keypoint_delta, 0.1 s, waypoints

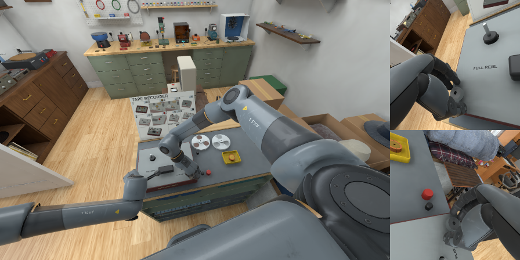R -20 667 288, 0 100 1, 84 0 -55, 35, tips 16 21 123, 26 73 125, 6 72 124, -13 40 66. L -276 669 234, -1 100 0, 74 0 -67, 35, tips 17 -21 123, 26 -73 125, 6 -73 124, -15 -73 121. Base. Head -19 49. Camera 753, 0 75 66, 100 0 0

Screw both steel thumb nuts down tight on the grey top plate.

R500500500509500494491500506t501506500i500493500m500493500r500500499 L500500500491500506509501493t500494500i499508500m500506500r501508499 E502501
